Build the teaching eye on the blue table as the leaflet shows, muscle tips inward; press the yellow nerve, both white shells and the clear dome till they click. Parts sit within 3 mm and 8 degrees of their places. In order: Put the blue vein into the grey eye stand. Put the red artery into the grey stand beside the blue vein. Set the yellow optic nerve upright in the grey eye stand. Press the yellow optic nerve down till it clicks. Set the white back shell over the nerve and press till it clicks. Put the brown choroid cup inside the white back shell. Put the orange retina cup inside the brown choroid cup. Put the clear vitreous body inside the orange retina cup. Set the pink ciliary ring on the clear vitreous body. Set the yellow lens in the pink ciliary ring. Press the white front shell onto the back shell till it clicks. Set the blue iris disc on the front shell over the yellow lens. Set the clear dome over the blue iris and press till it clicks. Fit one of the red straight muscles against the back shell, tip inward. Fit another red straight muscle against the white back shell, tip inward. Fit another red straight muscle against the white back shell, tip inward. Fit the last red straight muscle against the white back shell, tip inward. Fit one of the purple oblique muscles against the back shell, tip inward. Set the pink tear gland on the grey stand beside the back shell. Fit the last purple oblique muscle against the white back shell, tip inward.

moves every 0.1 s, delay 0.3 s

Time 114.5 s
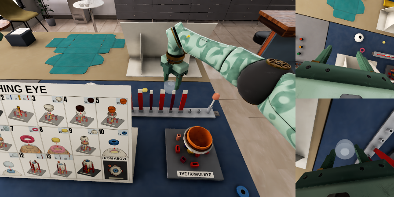C548 R529607363500600500560500420060e563548299 L397540336501591542600501497077e371522253

R504455470499502501500
R505459465499503500500
R506464460499503500500e531486492
R506470456499503500500
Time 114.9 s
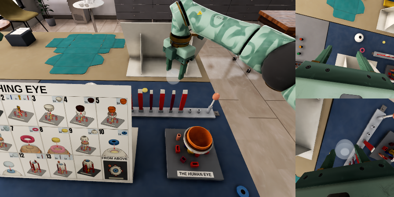C548 R529587357500600501558500419060e572538299 L397540336501591542600500497077e371522253

R507475452499503501500
R506480450499503501500
R507485448499503500500
R507490447499503500500
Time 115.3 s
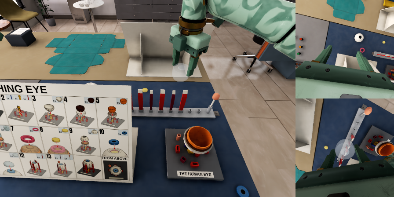C548 R532572341500600501555501416060e586531295 L397540336501591542600500497077e371522253

R507495446e522507490
R507502446499502500500e520513491
R507509448498502500500
R507517453498502500500
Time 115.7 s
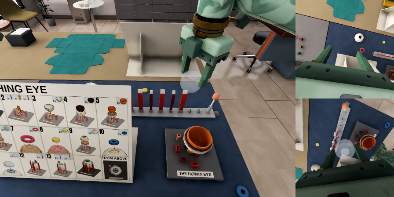C548 R535565320500600501551501414060e598529290 L397540336501591542600500497077e371522253

R506526460499502500500
R503528472
R501523486
R500516496
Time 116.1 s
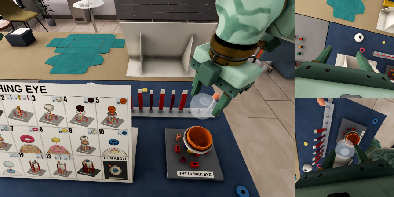C548 R538568298500600501549501413060e606535286 L397540336501591542600500497077e371522253

R500509499
R500504499
hold
hold
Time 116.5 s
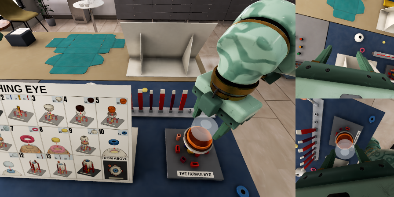C548 R539578291500600500548500412060e608543285 L397540336501591542600501497077e371522253

hold
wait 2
R502506501
R504514502
R503517501e504515496
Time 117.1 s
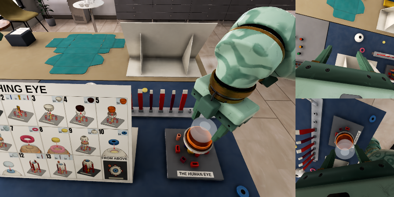C548 R539580291500600500548500412060e608543285 L397540336501591542600501497077e371522253

R501517500
R500515499
R500513499
R500509499
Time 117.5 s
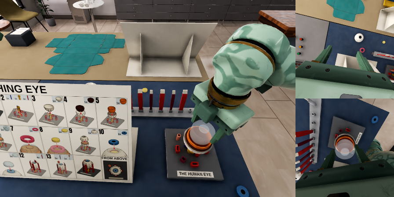C548 R540586292500600500548500412060e609547284 L397540336501591542600501497077e370522253

R500506500
R500504500
R501503500
R501502499
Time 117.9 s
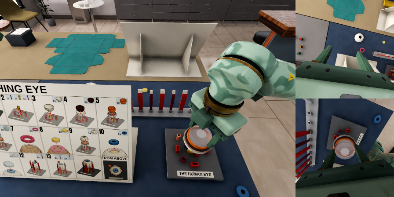C548 R540591291500600500548500412060e610551283 L397540336501591542600501497077e371522253

R500501499
hold
hold
hold
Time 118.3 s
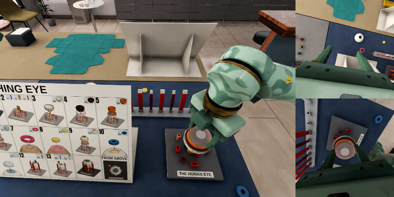C548 R540592291500600500548500412060e610552282 L397540336501591542600501497077e371522253

R500500500500500500510
hold
hold
hold
R500494500
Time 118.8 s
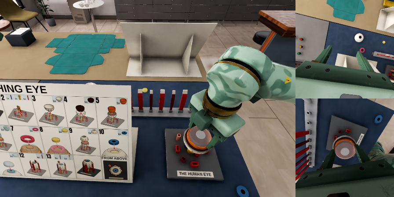C548 R540592292500600500548500412070e610552282 L397540336501591542600501497077e371522253

R499485502
R495480512500501500500
R489482528500502500500
R483487541500503500500
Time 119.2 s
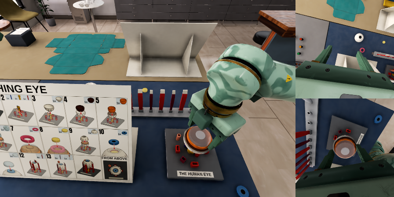C548 R540591292500600500548500412070e610551283 L397540336501591542600501497077e371522253

R481490547501504500500
R480492550501504500500e471492517
R480494551501504500500
R481497550501504500500
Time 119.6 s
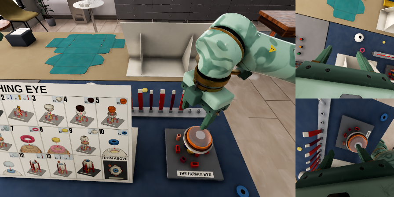C548 R535584305500600499545499411070e604545287 L397540336501591542600501497077e371522253

R481498548501504500500
R484500540501503500500
R488503530501502500500
R493504518
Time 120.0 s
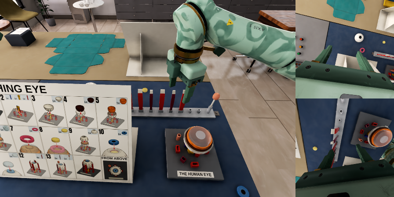C548 R526582326500600499539499408070e591541294 L397540336500591542600501497077e371522253

R498503508
hold
hold
hold
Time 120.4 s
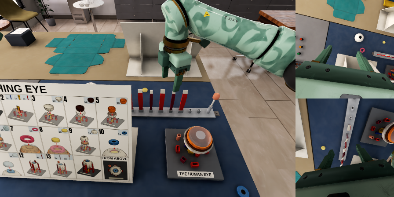C548 R522583337500600499537499407070e580539297 L397540336501591542600501497077e371522253

R500499499 B500502500
B500508500
B500517500
B500526500
B500534501
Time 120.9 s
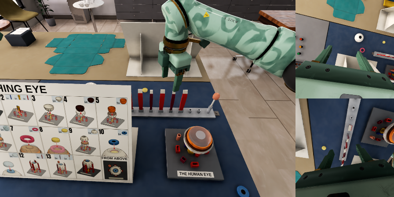C548 R522583338500600500537500407070e580539297 L397540336501591542600501497077e370522253

B500541501
B500547500
B500552500
B499555501
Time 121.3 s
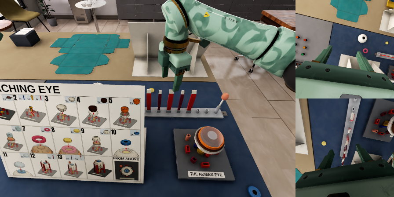C548 R522583338500600500537500407070e580539297 L397540336500591542600501497077e370522253

B499556501
B500556500
B500554500
B500551501
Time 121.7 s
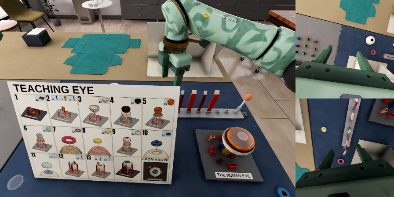C548 R522583338500600500537500407070e580539297 L397540336500591542600501497077e370522253

B500547501
B500541500
B499533500
B500525500
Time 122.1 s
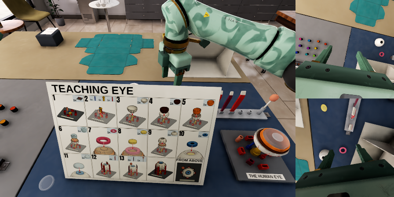C548 R522583338500600500537500407070e580539297 L397540336501591542600501497077e371522253

B500517500
B500508500
hold
hold
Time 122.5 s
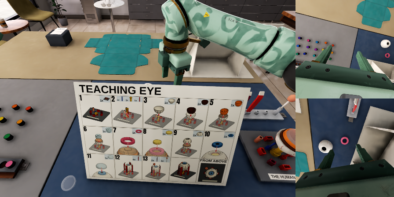C548 R522583338500600500537500407070e581539298 L397540336501591542600500497077e371522253

hold
hold
hold
Re502490499
